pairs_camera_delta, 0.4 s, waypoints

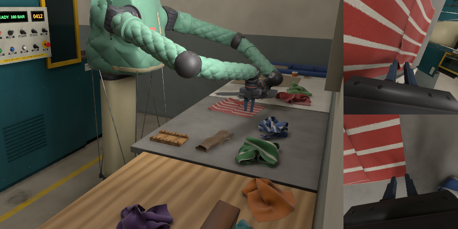R 427 -27 1817, -2 95 32, 86 18 -47, 23. L 466 -100 2029, -70 54 48, -61 -80 1, 18. Base. Camera 1393, 2 -95 -32

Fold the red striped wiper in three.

R: position x=+0 y=+0 z=+0 | L: position x=+6 y=-3 z=-3
